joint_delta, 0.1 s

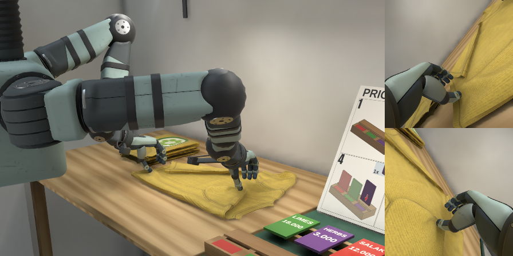R joints 95 26 58 97 9 25 -71, 571 11 27, 25 21 -94, 73 60 33, 33, tips 12 17 104, 17 62 105, 4 62 105, -11 62 102. L joints 116 9 15 140 71 71 60, 430 263 26, 33 7 -94, -92 -20 -34, 33, tips 13 -17 104, 18 -62 105, 3 -62 105, -11 -63 102. Torso joints 673. Base. Camera -22 -1080 465, 38 90 -23, 91 -40 -5

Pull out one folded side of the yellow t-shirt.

R493489502479492495497501t500500500i500500500m500501500r500500499 L528495463489370502391499t500500500i500499500m500500499 T501 B500500500
